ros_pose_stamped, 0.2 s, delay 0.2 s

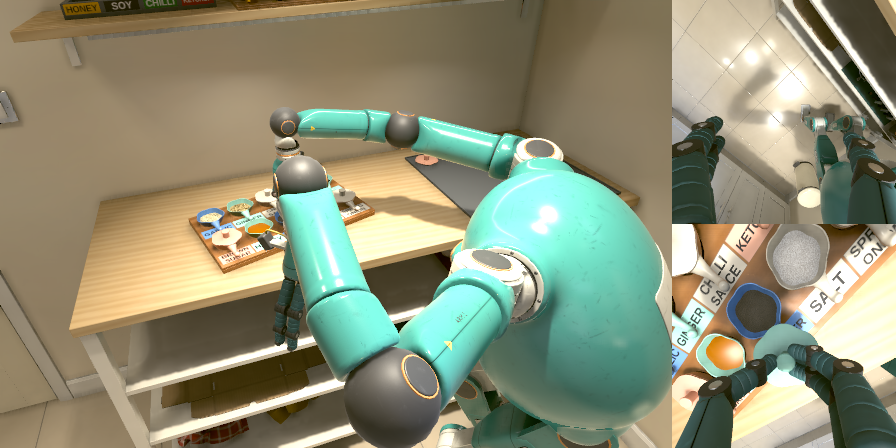R 624 -23 958, 0 0 -100, -97 -26 0, 10, tips 0 -15 144, 12 12 146, -12 11 146. L 323 359 1056, 1 0 -100, 0 -100 0, 126, tips 0 75 145, 12 -74 147, -12 -74 147. Base. Camera 7 796 1578, 43 -71 -56, -87 -49 -4
right_pose: {position: {x: 0.6236, y: -0.0233, z: 0.9578}, orientation: {x: 0.794, y: -0.607, z: 0.000, w: 0.000}}
right_gripper: {position: 0.0096}
right_thumb: {thumb_x: 0.0000, thumb_y: -0.0149, thumb_z: 0.1445}
right_index: {index_x: 0.0115, index_y: 0.0121, index_z: 0.1458}
right_middle: {middle_x: -0.0115, middle_y: 0.0115, middle_z: 0.1459}
left_pose: {position: {x: 0.3227, y: 0.3590, z: 1.0558}, orientation: {x: -1.000, y: -0.001, z: -0.004, w: 0.002}}
left_gripper: {position: 0.1261}
left_thumb: {thumb_x: 0.0000, thumb_y: 0.0751, thumb_z: 0.1454}
left_index: {index_x: 0.0115, index_y: -0.0741, index_z: 0.1465}
left_middle: {middle_x: -0.0115, middle_y: -0.0741, middle_z: 0.1465}
base: {forward: 0.0000, left: 0.0000, turn_left: 0.000}

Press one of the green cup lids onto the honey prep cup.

right_pose: {position: {x: 0.6239, y: -0.0236, z: 0.9579}, orientation: {x: 0.794, y: -0.607, z: 0.000, w: 0.001}}
right_gripper: {position: 0.0000}
right_thumb: {thumb_x: 0.0000, thumb_y: -0.0021, thumb_z: 0.1387}
right_index: {index_x: 0.0115, index_y: 0.0022, index_z: 0.1421}
right_middle: {middle_x: -0.0115, middle_y: 0.0020, middle_z: 0.1420}
left_pose: {position: {x: 0.3232, y: 0.3589, z: 1.0556}, orientation: {x: -1.000, y: -0.001, z: -0.003, w: 0.002}}
base: {forward: 0.0735, left: 0.0509, turn_left: -0.003}
